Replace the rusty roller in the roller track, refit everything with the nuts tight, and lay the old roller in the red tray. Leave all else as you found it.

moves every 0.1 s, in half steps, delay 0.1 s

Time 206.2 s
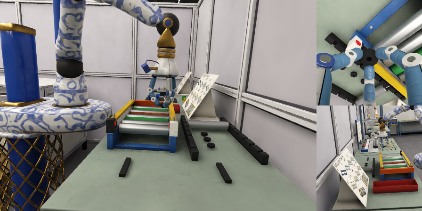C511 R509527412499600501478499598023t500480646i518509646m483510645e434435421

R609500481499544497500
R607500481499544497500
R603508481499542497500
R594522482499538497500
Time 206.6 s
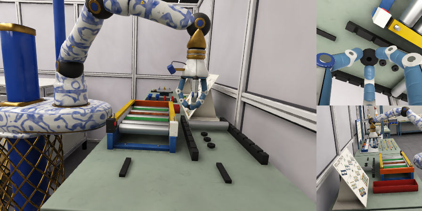C511 R533527408499600501512499599023t500480646i518509646m483510645e454449421

R572544486499530497500
R547566491499520497500t500511495m509493495
R519574495
R506576496e504530484
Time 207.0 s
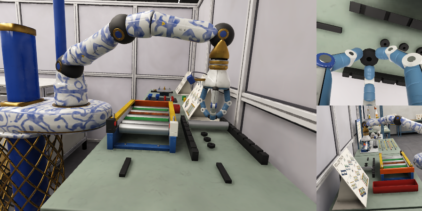C511 R549536406499600501534500594023t500480646i518509646m483510645e470467425

R501574496
R501572498
R500566500
R498558499
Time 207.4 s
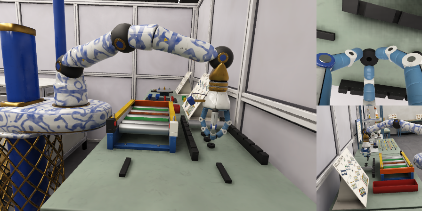C511 R549552406500600500534500594023t500480646i518509646m483510645e472474423

R501536498
Rt500509496i491493495m508495496
Rt500507497i493495497m505496498
hold
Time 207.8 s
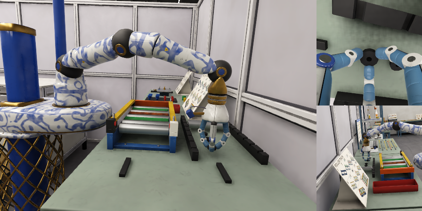C511 R549561405500600500534500594023t500480646i518509646m483510645e472478422

hold
hold
R499506502
R499512502
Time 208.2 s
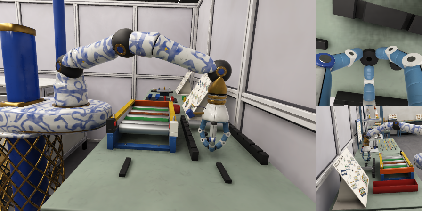C511 R549561405500600500534500594024t500480646i518510646m483510646e472477422

R500514500
R500514500
R500514500
R499514502
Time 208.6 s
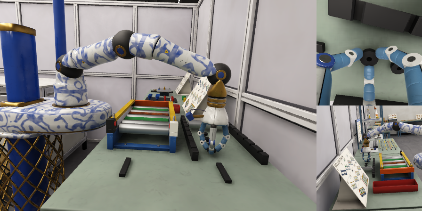C511 R549564406500600500534500594024t500480646i518510646m483510646e473479422

R500508500
Rt500508497i492493496m507495497
Rt500509496i491492495m508495496
Rt500510496i490492495m509494496
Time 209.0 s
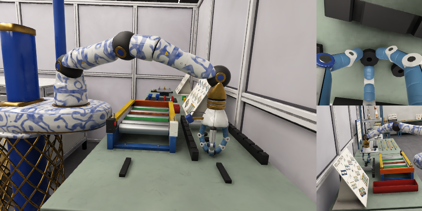C511 R549565406500600500534500594024t500480646i518510646m483510645e473480422

Rt500508497i492493496m508495497
Rt500503499i497498499m502498499
Rt500499500i501500500m499500500
Rt500498500i501501500m498501500
Rt500498500i502501500m498501500
R500504500500498500500t500498500i502501500m498501500
R500498500t500494500i505503500m495503500
R499484502t500488500i510506500m490506500
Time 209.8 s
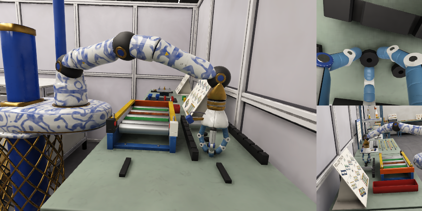C511 R549566406500600500534500594029t500478646i520511646m481511646e473480422

R497466501t500484501i513508501m487508501
R498442499
R501418498t500494500
R500402500t500498500
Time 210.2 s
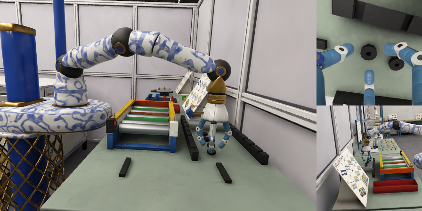C511 R549558406500600500533500594056t500463647i531518647m469518646e472476422

R499392502
R500390500m499500500
R499392502
R497394518501506503500
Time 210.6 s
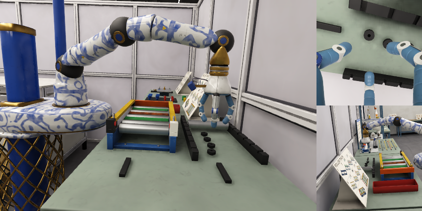C511 R549535406501600500534500594061t500461647i534519647m467519647e470467425

R492406540501514503500
R487438570499524502500e479446520
R483472597500532500500
R480492608502536501500
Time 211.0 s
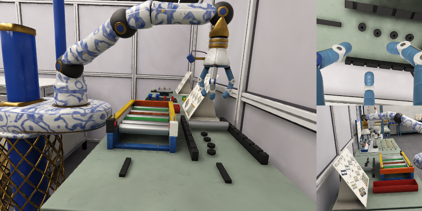C511 R548516414500600500543500590062t500461647i534519647m467519647e468458430

R478500612502538501500
R480504613502538501500
R479504610502538501500
R479504610502538501500
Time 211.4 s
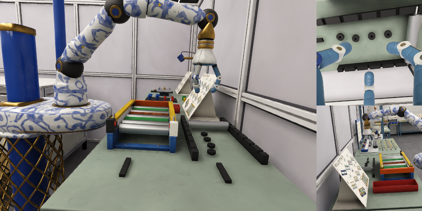C511 R544515438501600499567500574062t500461647i534519647m467519647e462445438

R480504613502538501500
R481504611502536501500
R479502610502536501500e498486542
R479502610502538501500
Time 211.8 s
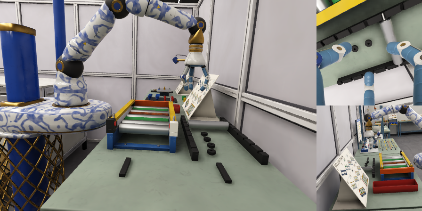C511 R539516463501600499585500552062t500461647i534519647m467519647e460439449

R480504608502538501500
R479504610502538501500
R478502612502538501500
R480502608502536501500
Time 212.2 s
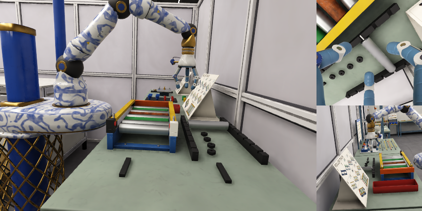C511 R535517487500600500597500525062t500461647i534519647m467519647e460437459

R482504603502534501500
R485504585502528501500
R489502560500522500500
R494500530500512500500
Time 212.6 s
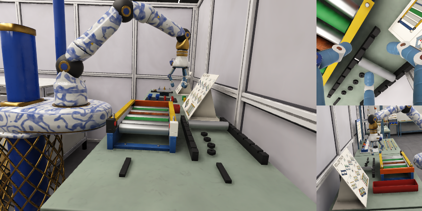C511 R531518509500600500600500500062t500461647i534519647m467519647e462438471

hold
hold
hold
B500499500
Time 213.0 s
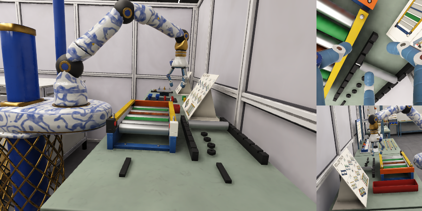C511 R531518513500600500600500495062t500461647i534519647m467519647e462439473

B499494500
B496486500
B493476500
B490467500
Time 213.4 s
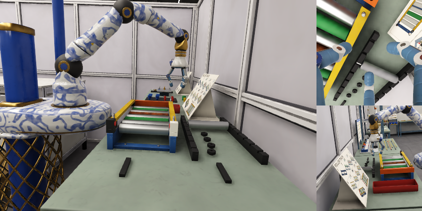C511 R530518510500600500600500495062t500461647i534519647m467519647e461439470

R499498497 B488460500
B487456500
B487455500
B487454500
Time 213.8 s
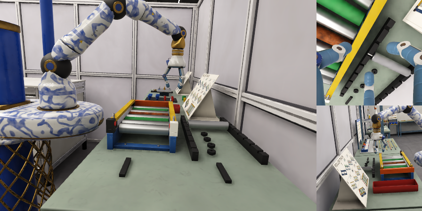C511 R524518493500600500600500495062t500461647i534519647m467519647e455439454

B488458500
R500500500 B490464500
B492471500
B494481500
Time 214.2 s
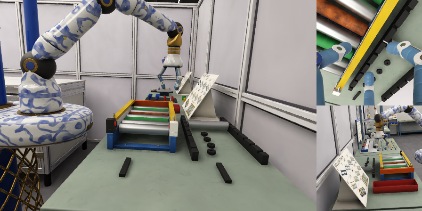C511 R518518476500600500600500495062t500461647i534519647m467519647e449439436

B497492500
hold
hold
hold
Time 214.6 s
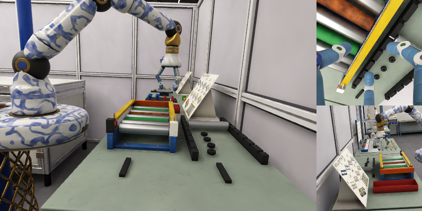C511 R516518471500600500600500495062t500461647i534519647m467519647e447439431

hold
hold
hold
R500508500e500508500
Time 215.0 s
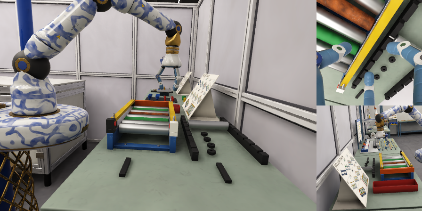C511 R516518471500600500600500495062t500461647i534519647m467519647e447439431

R500524500e500524500
R500540500e500538500
R500548500e500544500
R500550500e502544501
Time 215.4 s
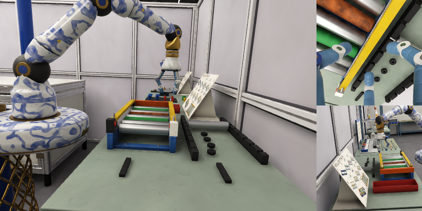C511 R516523471500600500600500495062t500461647i534519647m467519647e448443431

R500544500e500542500
R500538500e498540499
R500530500e498540499
R500516500e498526499
